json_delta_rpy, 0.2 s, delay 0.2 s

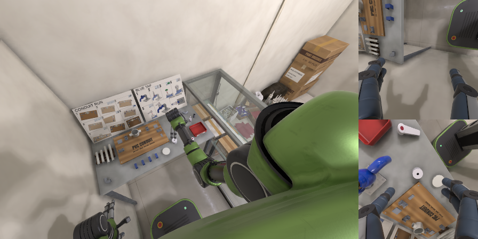R 567 -258 144, -9 10 -99, -81 58 13, 96, tips 0 -58 146, 12 56 147, -12 56 146. L 242 221 194, 43 0 -90, -90 0 -43, 126, tips 0 75 145, 12 -74 147, -12 -74 147. Camera 96 -36 983, 52 -29 -80, -48 -88 0

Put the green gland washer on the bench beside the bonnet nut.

{"right": {"position": {"x": 16.6, "y": -18.0, "z": 7.5}, "rotation": {"roll": -1.5, "pitch": -0.9, "yaw": -15.0}, "grip": 0.50, "thumb": {"thumb_x": 0.0, "thumb_y": 6.3, "thumb_z": -6.5}, "index": {"index_x": 0.0, "index_y": -6.7, "index_z": -8.1}, "middle": {"middle_x": 0.0, "middle_y": -7.3, "middle_z": -9.7}}}
